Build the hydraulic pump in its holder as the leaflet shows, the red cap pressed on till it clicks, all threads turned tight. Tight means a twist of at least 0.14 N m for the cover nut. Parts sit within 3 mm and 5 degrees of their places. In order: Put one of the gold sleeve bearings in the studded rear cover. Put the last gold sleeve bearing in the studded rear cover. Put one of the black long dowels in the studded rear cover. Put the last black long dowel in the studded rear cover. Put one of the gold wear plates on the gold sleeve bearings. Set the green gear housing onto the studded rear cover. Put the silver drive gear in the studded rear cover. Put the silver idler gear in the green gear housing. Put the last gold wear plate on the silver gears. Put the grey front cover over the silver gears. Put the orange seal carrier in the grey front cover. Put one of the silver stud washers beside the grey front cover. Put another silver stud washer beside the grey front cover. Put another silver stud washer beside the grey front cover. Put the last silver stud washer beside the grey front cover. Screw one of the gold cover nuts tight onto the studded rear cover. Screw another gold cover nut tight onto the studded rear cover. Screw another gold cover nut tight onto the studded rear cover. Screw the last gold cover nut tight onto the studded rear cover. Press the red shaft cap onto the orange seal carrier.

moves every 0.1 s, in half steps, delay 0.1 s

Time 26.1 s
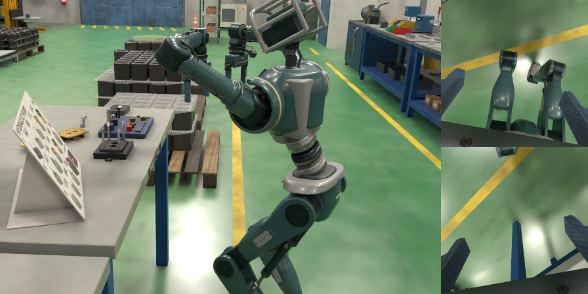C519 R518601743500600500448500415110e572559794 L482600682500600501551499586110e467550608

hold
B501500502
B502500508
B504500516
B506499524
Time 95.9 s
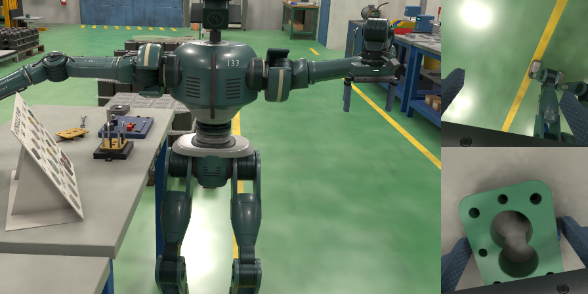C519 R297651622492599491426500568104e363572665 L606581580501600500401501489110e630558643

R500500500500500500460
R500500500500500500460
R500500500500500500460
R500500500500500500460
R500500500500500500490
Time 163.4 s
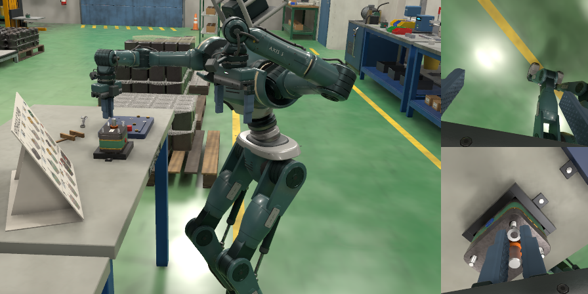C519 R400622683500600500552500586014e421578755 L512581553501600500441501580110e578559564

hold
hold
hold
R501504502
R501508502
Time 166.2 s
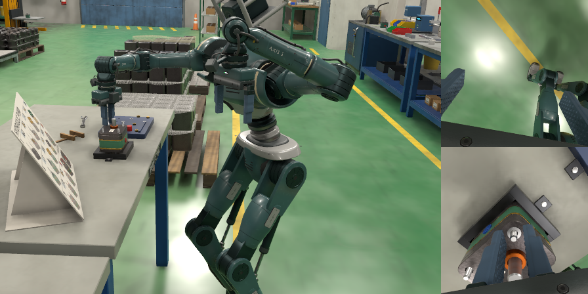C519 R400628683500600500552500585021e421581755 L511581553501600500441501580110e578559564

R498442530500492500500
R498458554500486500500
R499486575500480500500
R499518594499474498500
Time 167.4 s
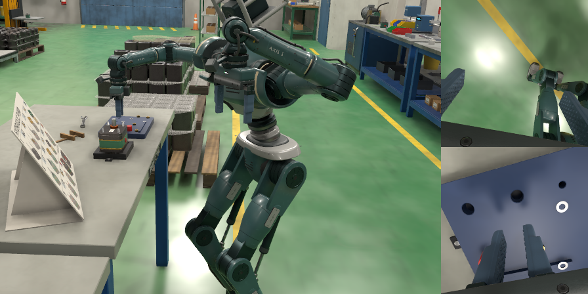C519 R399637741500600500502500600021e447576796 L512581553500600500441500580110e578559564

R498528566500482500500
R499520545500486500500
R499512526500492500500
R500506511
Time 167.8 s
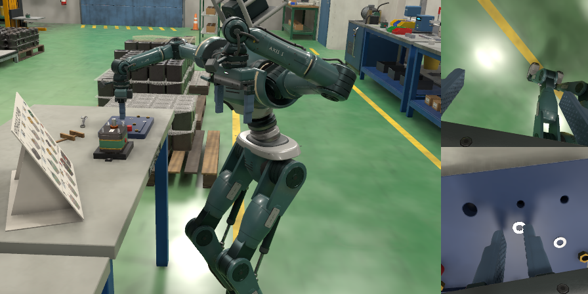C519 R399643755500600500490500599021e455574802 L512581553500600500441500580110e578559564

hold
R500500500
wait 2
R499502498
R500508500
R500514500
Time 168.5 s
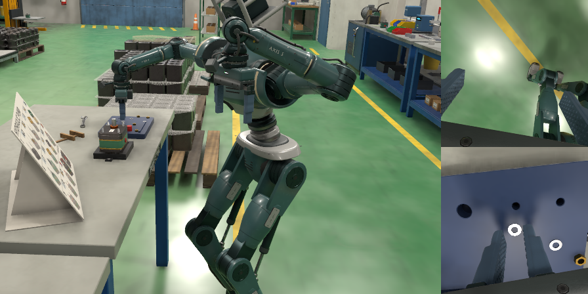C519 R399643755500600500489500599021e456573802 L512581553500600500441501580110e578559564

R500516500
R500514500
R500510500
hold
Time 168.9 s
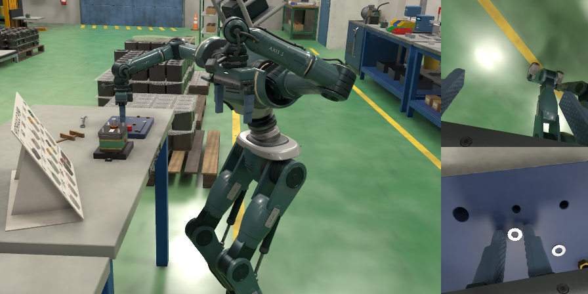C519 R399646755500600500489500599021e455574802 L512581553501600500441501580110e578559564

hold
R498504501500500500497
R498504501500500500496
hold
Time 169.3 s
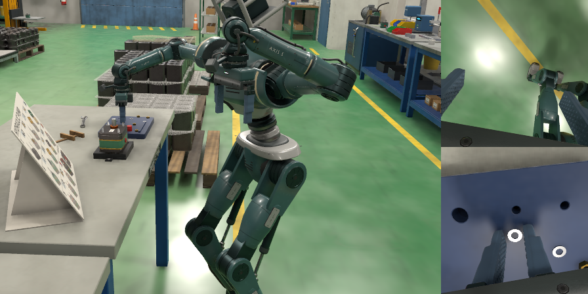C519 R399647755500600500489500599020e455574802 L512581553500600500441501580110e578559564

R499502498500500500497
hold
hold
hold
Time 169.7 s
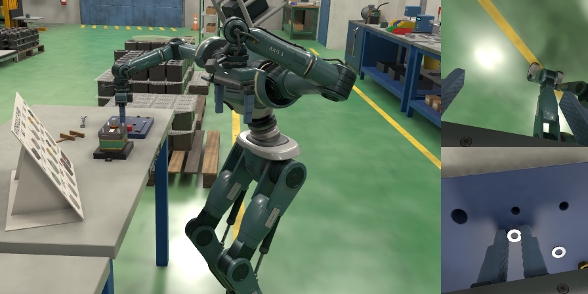C519 R399647755500600501489499599016e455574802 L512581553500600500441501580110e578559564

hold
R501486497
R502468493500498500500
R505446479500494500500
R509436461500488500500
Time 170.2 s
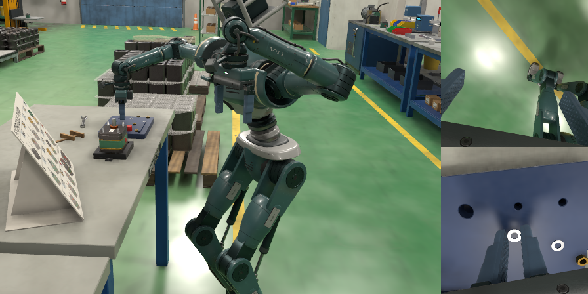C519 R399642754500600501488499599016e455574802 L512581553501600500441501580110e578559564

R513440436500482500500
R517454416500478500500
R521470397500474500500e443512459
R525480383500470500500e435510447
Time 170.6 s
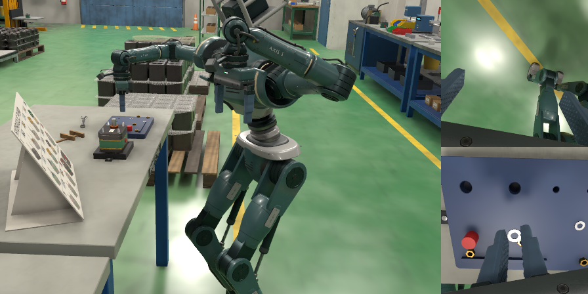C519 R402630739499600500474500597016e451575799 L512581553501600500441501580110e578559564

R525484379500468500500
R525486379499468498500
R525486383499468498500
R523486386500470500500
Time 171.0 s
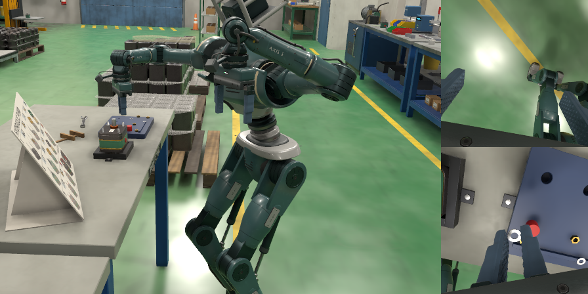C519 R408627712500600500452500588016e435578785 L512581553501600500441501580110e578558564

R521488397500474500500
R517490411500476500500e462498422
R514492431498482501500
R511492447498486501500
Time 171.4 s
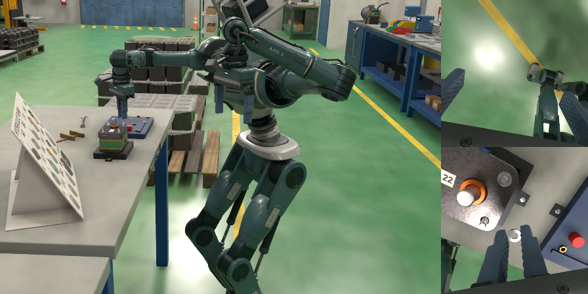C519 R412624690500600501436499576016e424579766 L512581553501600500441501580110e578559564

R506494464500490500500
R505498477500494500500
R503500490
hold
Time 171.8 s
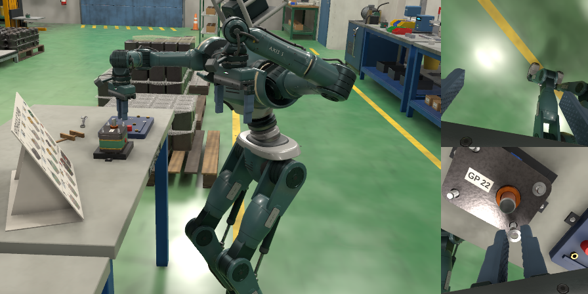C519 R413623683500600500431500572016e421579757 L512581553501600500441501580110e578559564

hold
R500504500
R500506500
R500510500
R500512500
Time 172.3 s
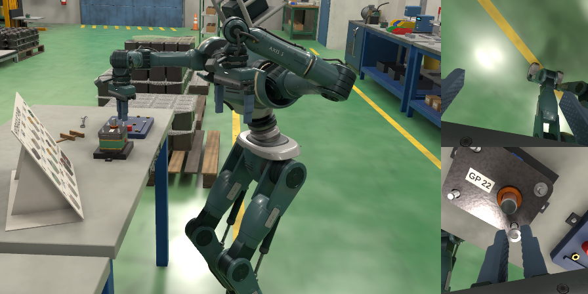C519 R413624683500600500431500572016e421579757 L512581553500600500441501580110e578559564

R500512500
R500512500
R500514500
R500516500
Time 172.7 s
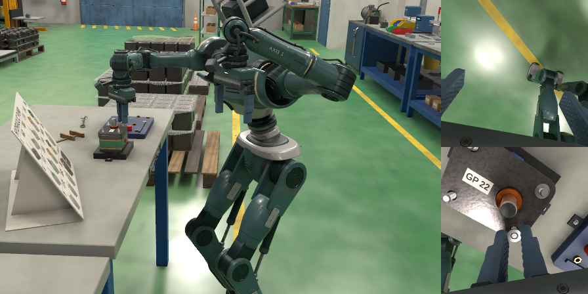C519 R413626683500600500431500572016e421580757 L512581553500600500441501580110e578559564

R500514500
R500510500
hold
hold
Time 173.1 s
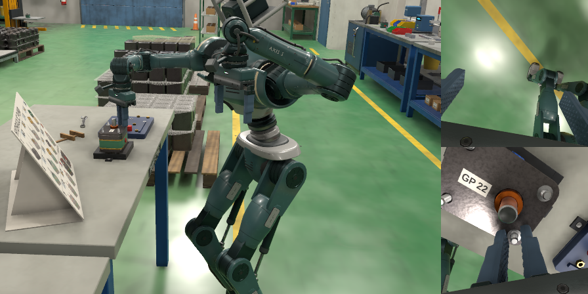C519 R414629683500600500431500572016e422581758 L512581553500600500441501580110e578559564

R500500500500500500505
hold
hold
hold
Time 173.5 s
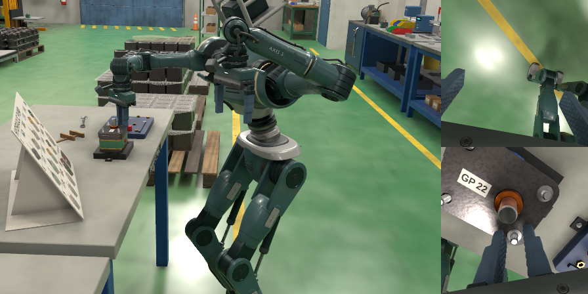C519 R414629683500600500431500572021e422581758 L512581553500600500441501580110e578559564

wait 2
R499486503
R500470506
R498458520
R497454535500500500503
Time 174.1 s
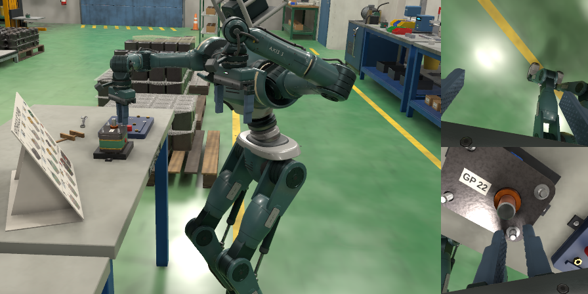C519 R413626684500600500431500572021e422580758 L511581553501600500441501580110e578559564

R493468558
R494490579
R492514596
R489530608
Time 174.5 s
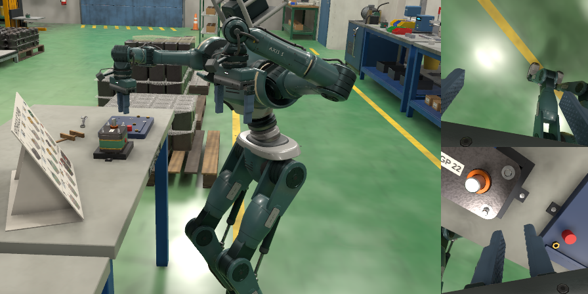C519 R412620696499600500431500572024e426578769 L512581553500600500441500580110e578559564

R489538614
R491540613
R490540611
R489540614
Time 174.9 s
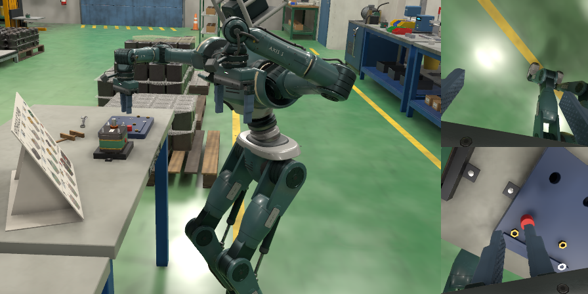C519 R410627720499600500431500572024e440577789 L512581553500600500441500580110e578559564

R489538614499500498500
R489536612
R489536606
R490534599
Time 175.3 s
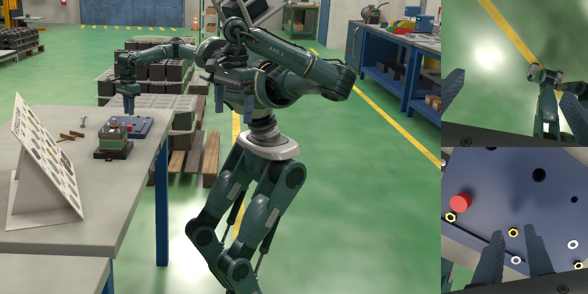C519 R408636746500600500431500572024e456573803 L512581553500600500441500580110e578559564

R491528582
R493522564
R496514544
R499508526e513504508
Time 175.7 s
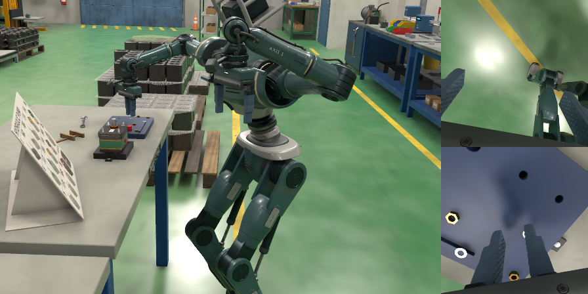C519 R406642764500600500430500572024e465569807 L512581553500600500441500580110e578559564

R500504511e508506504
hold
hold
hold
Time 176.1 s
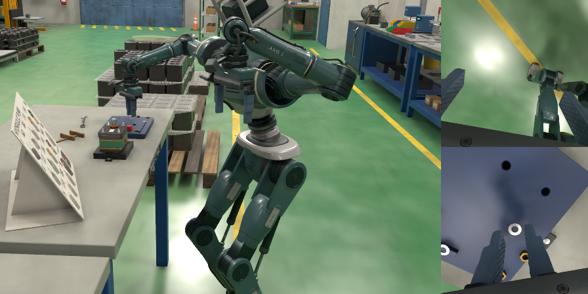C519 R406643768500600500430500572024e467570808 L512581553500600500441501580110e578559564

R497504499
R497508499
R500514500500502500500
R500516500
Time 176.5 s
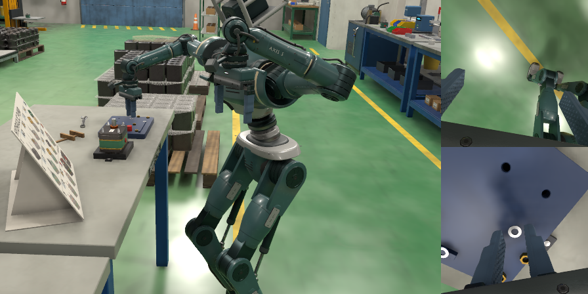C519 R406644768500600500431500572024e466570808 L512581553501600500441501580110e578559564

R500514500
R500510500
R500506500
hold
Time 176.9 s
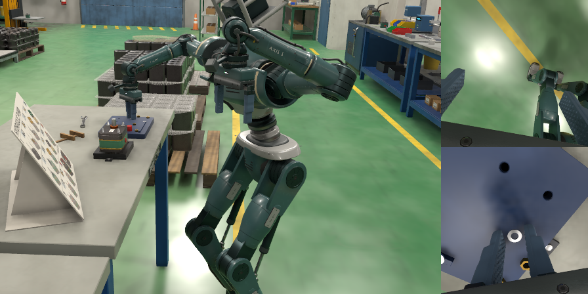C519 R406647768500600500431500572024e466570807 L512581553500600500441500580110e578558564

hold
R500504500498500501497
hold
R500504500499500498497
hold
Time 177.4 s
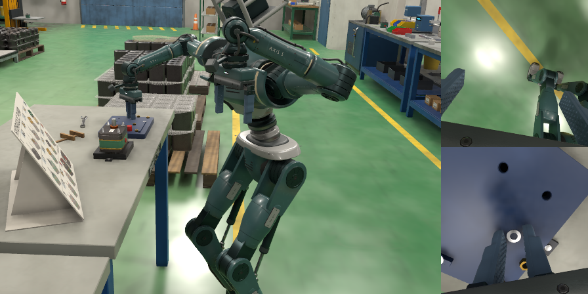C519 R405647768499600500431499573021e466570808 L512581553500600500441501580110e578558564

R501504497500500500497
hold
R501504497497500499497
R502504499
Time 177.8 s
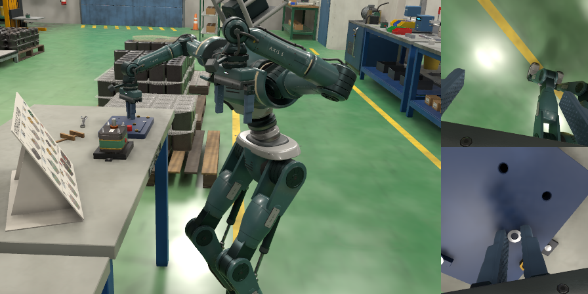C519 R405647768499600501431499573016e466570807 L512581553500600500441500580110e578559564

R502504499500500500500
hold
hold
R501488497
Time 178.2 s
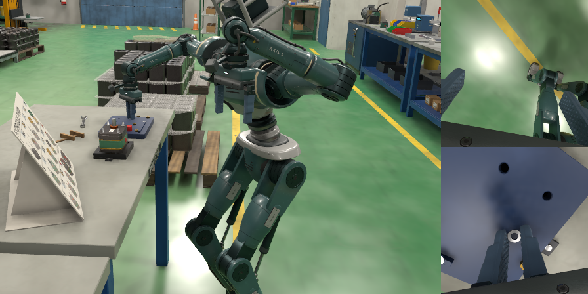C519 R405647768499600500431499573015e466570807 L512581553500600500441500580110e578559564

R502470493
R501446478
R503432461
R505436437
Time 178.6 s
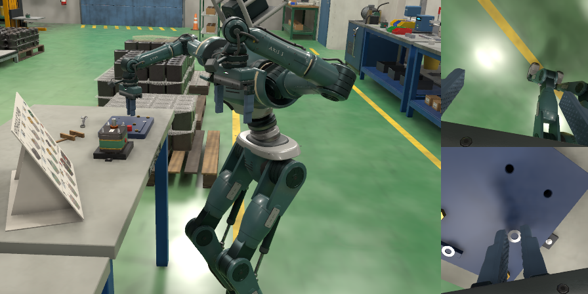C519 R406642767500600500431500573015e467569808 L511581553501600500441501580110e578559564

R505448413
R508464395
R508474385
R510478378502498499500
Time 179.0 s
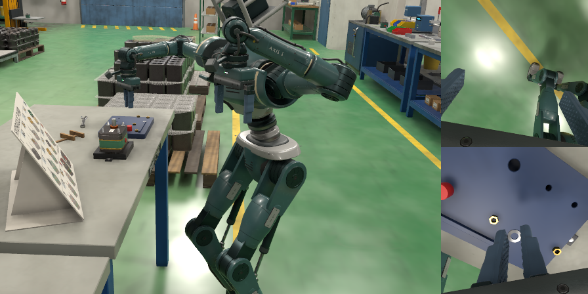C519 R407629748499600500431500573015e458572804 L512581553501600500441501580110e578558564

R508480378
R508480378e415514420
R508480378
R510478378
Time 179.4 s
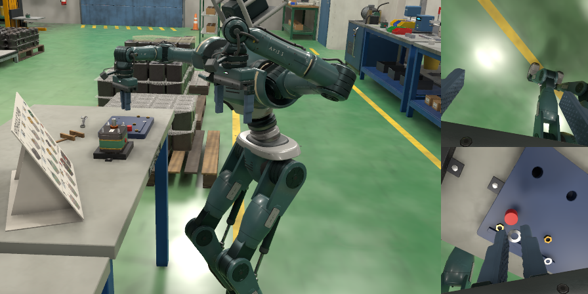C519 R409624720500600501431499572015e439577789 L511581553501600500441501580110e578559564

R509478376
R507478377
R509480380
R509484382
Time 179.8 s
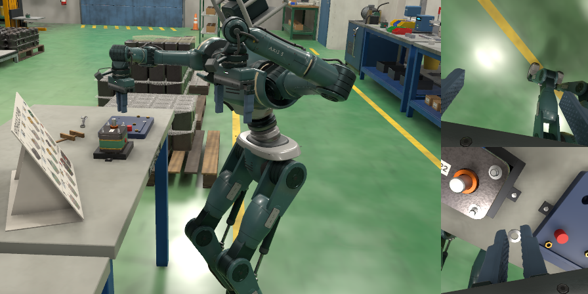C519 R411619693500600501431500572015e424578766 L511581553501600500441501580110e578559564

R508490389
R507500411
R505510430
R502522457
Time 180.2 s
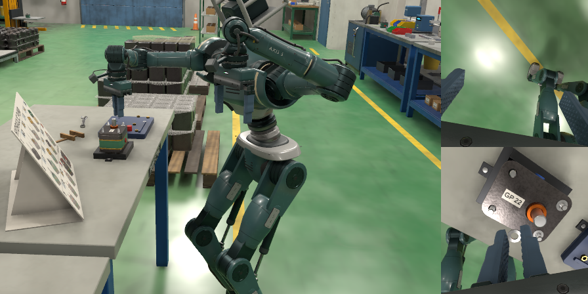C519 R413617669501600501431500572015e419577743 L512581553501600500441501580110e578559564

R500528477
R500524489
R501516496
R500508500
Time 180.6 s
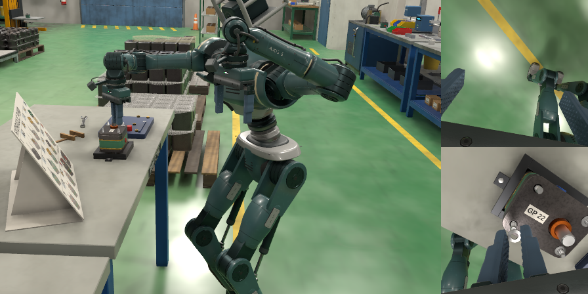C519 R413622663500600500431500572015e418579737 L511581553501600500441501580110e578559564

hold
hold
hold
R501504502
R501506502
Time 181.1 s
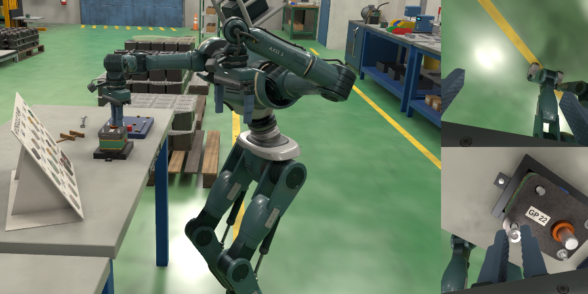C519 R413623663500600500431500572015e418580737 L512581553500600500441501580110e578559564

R500510500
R502512499
R502512499
R500512500
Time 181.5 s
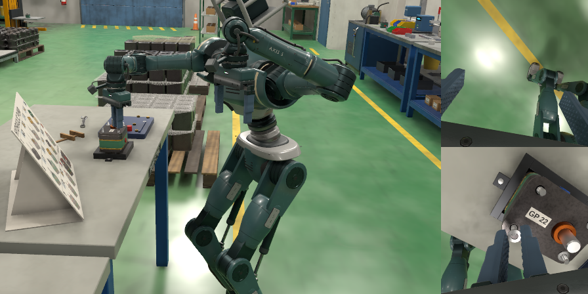C519 R413625663500600500431500572015e418581737 L512581553500600500441501580110e578559564

R500516500
R500518500
R500514500
R500508500
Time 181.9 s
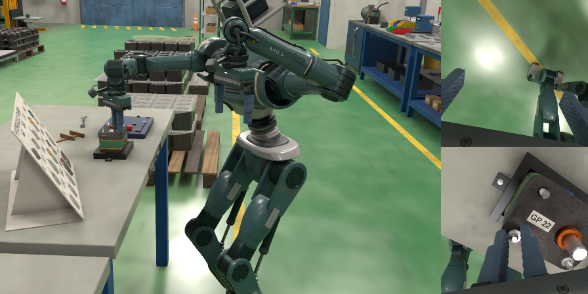C519 R413628663500600500431500572015e419582737 L512581553500600500441501580110e578559564

R500504500
hold
hold
R500500500500500500506
hold
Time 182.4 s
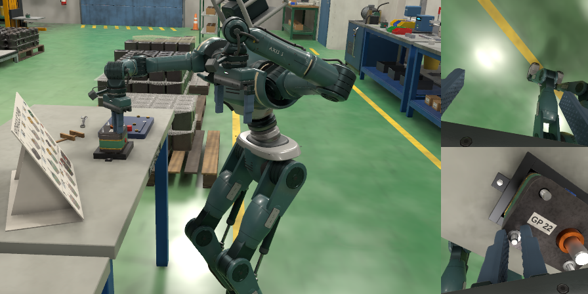C519 R413629663500600500431500572015e419583738 L512581553500600500441501580110e578559564

hold
hold
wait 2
R500482500
R499464504500498500500
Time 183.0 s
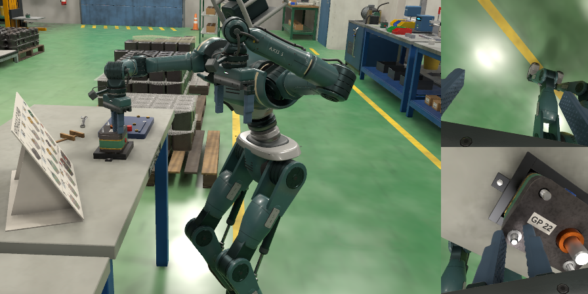C519 R413629663500600500431500572021e419583738 L512581553500600500441501580110e578559564

R502446516501494502500
R505442532500492500500
R507456555500486500500
R508482578500480500500
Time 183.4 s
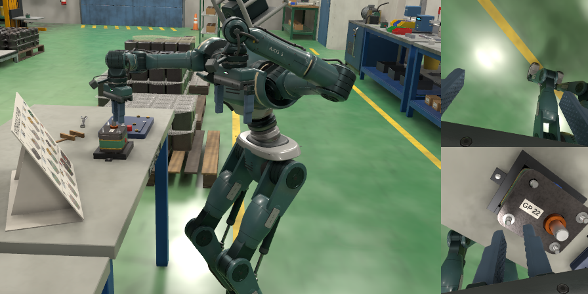C519 R413621665499600500429499570021e418578740 L512581553501600500441501580110e578559564

R510510600500472500500
R511530615501468497500
R512540619501468497500
R514542618500468500500e556502618
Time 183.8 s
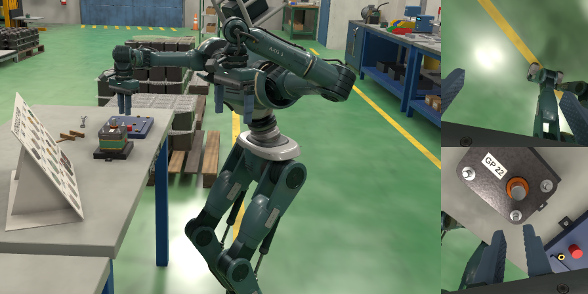C519 R416620687500600500416500554021e423579761 L512581553500600500441500580110e578559564

R515542620500468500500e569492618
R513540622500468500500
R512540619499468498500
R511540617500468500500
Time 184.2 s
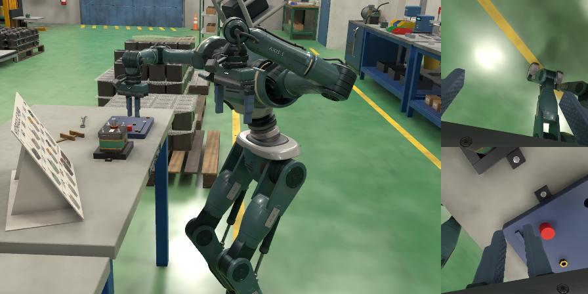C519 R419629714499600499405499532021e438578787 L512581553501600500441500580110e578559564

R511540617502468499500
R511536609502470499500
R508530590500476500500
R507522569500480500500
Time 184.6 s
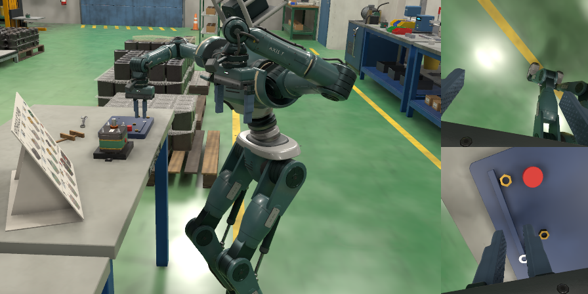C519 R421637739500600500400500509021e459572804 L512581553500600500441500580110e578558564

R504516547500486500500
R502510529500492500500
hold
hold
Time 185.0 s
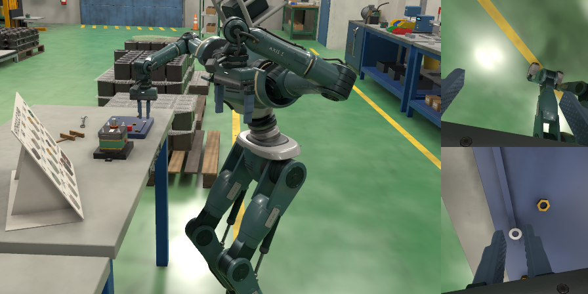C519 R422641751500600500400500498021e468567808 L512581553500600500441501580110e578558564

R500500500
hold
R500500500500500500503
R500502500e500508500
R500506500
